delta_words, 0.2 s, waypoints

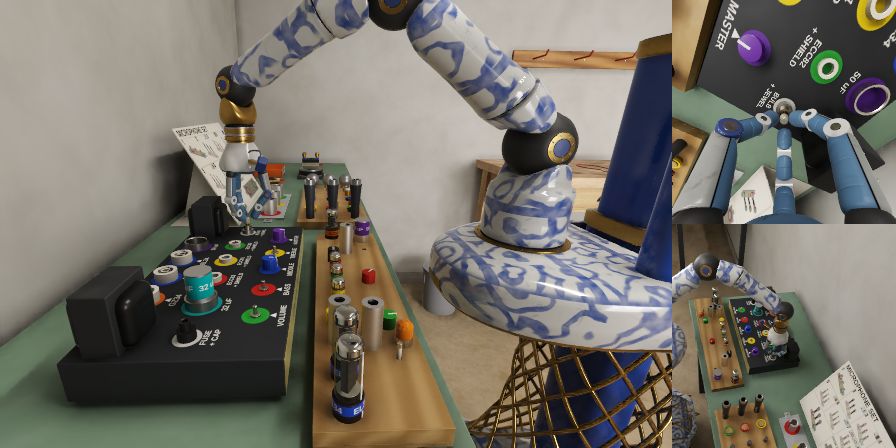R -189 212 697, 1 100 1, -99 1 -13, 15, tips 0 -16 147, 13 8 146, -13 8 147. Base. Camera 318, 0 32 95, 100 -1 0

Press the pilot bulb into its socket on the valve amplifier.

R up 7 open 1t500500500i501500500m501500500 B500500500
